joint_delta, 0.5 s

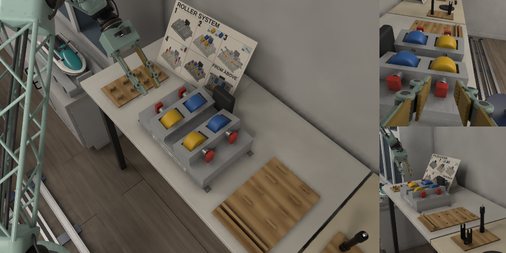R joints -45 53 84 -35 88 151, 671 359 174, 0 -81 -58, -100 0 0, 47. Torso joints 161. Camera 230 -343 1092, 39 41 -82, 75 -66 2

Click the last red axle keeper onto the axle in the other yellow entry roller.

R495479474504547478523
